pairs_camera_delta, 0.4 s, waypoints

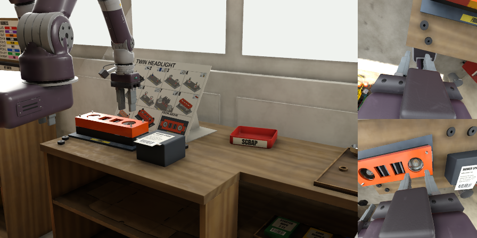R -183 -42 1389, 3 96 28, 83 13 -54, 38. L -471 6 1400, 2 96 28, 84 13 -52, 37. Base. Camera 470, -1 -96 -27

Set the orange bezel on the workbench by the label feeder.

R: position x=-67 y=-4 z=+57 rotation rx=+0.1 ry=-0.1 rz=+0.6 | L: position x=+0 y=+0 z=+1 | base forward=+0 left=+0 turn_left=+0.0
